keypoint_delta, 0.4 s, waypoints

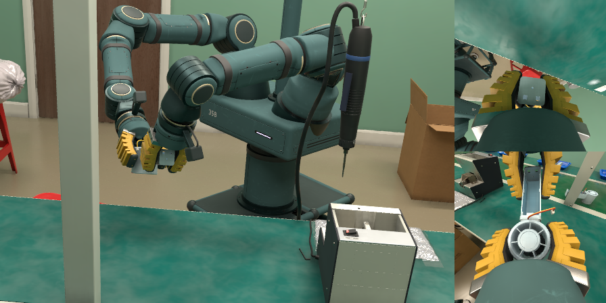R -132 493 1131, 42 34 -84, -84 -22 -50, 51. L -96 464 1055, -28 92 27, -91 -16 -38, 27. Camera 615, 3 38 93, 100 -7 0

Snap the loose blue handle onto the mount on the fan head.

R504497495492498495508502505 L496503505521503511482496494
